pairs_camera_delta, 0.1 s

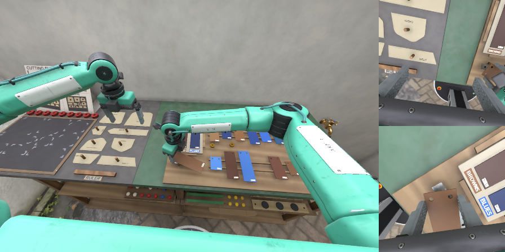R -63 135 629, 0 69 72, 42 -65 63, 53. L -250 -25 544, 0 69 72, 100 5 -5, 110. Base. Camera 1450, 0 -69 -72

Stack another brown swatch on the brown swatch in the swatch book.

R: position x=+5 y=-24 z=+22 rotation rx=-0.1 ry=+6.9 rz=+7.2 grip=-11 | L: position x=+0 y=+0 z=+0 | base forward=+0 left=+0 turn_left=+0.0
